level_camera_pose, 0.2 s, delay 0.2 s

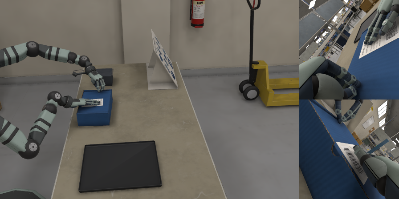R -364 933 1481, 28 95 16, 85 -32 42, 25, tips 47 87 62, 23 120 82, 4 130 84, -14 122 82. L -304 885 1637, 24 94 -24, -65 34 68, 0, tips 11 -39 100, 20 -42 105, 3 -41 104, -10 -42 102. Base. Camera 975, -1 50 86, 100 1 0
R409733620528595516585468542025t500500500i500500500m500500500r500500500 L424721659524594476435534568000t500500500i500500500m500500500r500500500 B500500500

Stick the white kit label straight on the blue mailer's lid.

R414735626525596515586471542024i499500497m499496505r498499500 L424722659523594476435533568000t497501501i500501500
